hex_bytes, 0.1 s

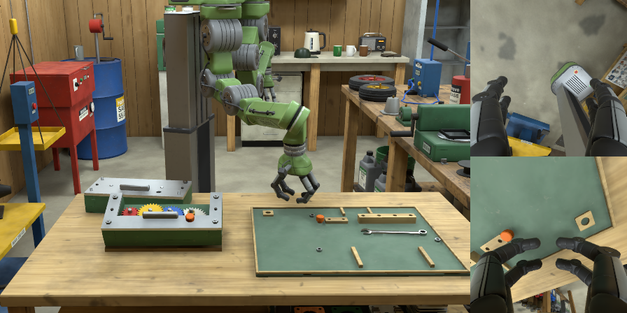R 173 578 1376, 6 99 10, -87 0 50, 21, tips 18 -19 131, 18 18 131, -18 18 130, -18 -18 131. L 136 520 2381, 0 100 0, 41 0 -91, 126, tips 18 74 147, 18 -74 147, -18 -74 147, -18 74 147. Base. Camera 1498, 0 31 95, 100 0 0

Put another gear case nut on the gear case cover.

7EF7E68077E5800741D56800800800800800800800800800800800800800800800800800800000800800800800800800800800800800800800800800800
